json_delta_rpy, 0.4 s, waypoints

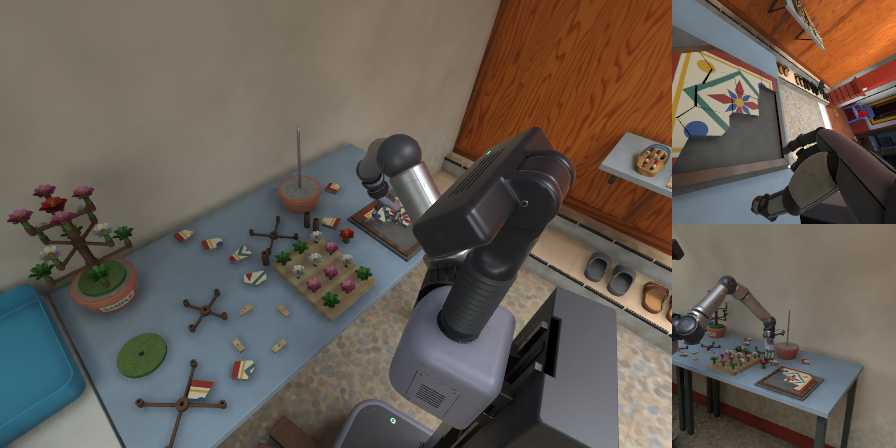R 337 -446 100, 7 12 -99, -90 -42 -11, 42, tips 12 2 105, 13 76 105, 6 37 62, -8 34 55. Base. Camera 96 365 867, 33 -64 -69, -86 -50 5

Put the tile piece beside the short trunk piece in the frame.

{"arm": {"position": {"x": 42.3, "y": 101.4, "z": -0.5}, "rotation": {"roll": -1.7, "pitch": 1.4, "yaw": 29.8}, "thumb": {"thumb_x": 0.0, "thumb_y": 0.1, "thumb_z": 0.0}, "index": {"index_x": 0.0, "index_y": 0.2, "index_z": 0.0}, "middle": {"middle_x": 0.0, "middle_y": 0.1, "middle_z": 0.6}, "ring": {"ring_x": -0.5, "ring_y": -0.4, "ring_z": -0.5}}, "base": {"forward": 0.1, "left": 0.0, "turn_left": 0.0}}
